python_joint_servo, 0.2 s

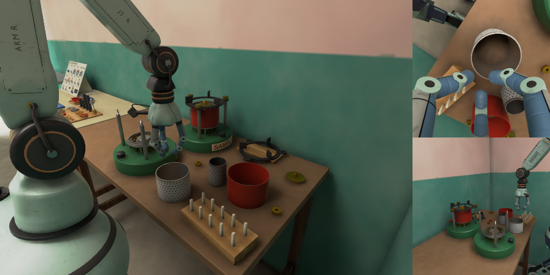R joints 22 -10 142 6 40 -21, 226 -95 185, 0 1 -100, 100 -10 0, 24, tips 0 -20 147, 17 10 146, -17 10 146. Torso joints 239. Base. Camera -246 -485 506, 79 44 -43, 48 -88 -2
arm.servo_j([0.392, -0.182, 2.476, 0.110, 0.703, -0.373])
arm.gripper.move(0.024)
arm.move_thumb(0.000, -0.020, 0.147)
arm.move_index(0.017, 0.010, 0.146)
arm.move_middle(-0.017, 0.010, 0.146)
torso.move(0.239)
base.move(0.000, 0.000, 0.000)

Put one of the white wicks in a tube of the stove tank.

arm.servo_j([0.589, -0.130, 2.487, 0.143, 0.656, -0.642])
arm.move_middle(-0.018, 0.010, 0.146)
